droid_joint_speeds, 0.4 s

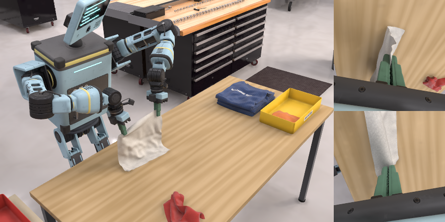R joints 109 27 -103 111 -91 70 -7, 416 -50 207, 11 15 -98, 99 1 11, 2. L joints 134 39 -134 119 -80 49 158, 418 182 208, 13 -15 -98, 99 1 13, 2. Torso joints 504. Base. Camera 1522 -909 1138, -59 62 -51, 73 68 -2

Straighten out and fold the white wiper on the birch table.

[-0.08, 0.02, -0.12, 0.32, -0.27, -0.08, 0.35, 1.00, -0.28, 0.20, 0.14, 0.32, -0.53, 0.09, 0.41, 1.00, 0.001, 0.000, 0.000, 0.000]
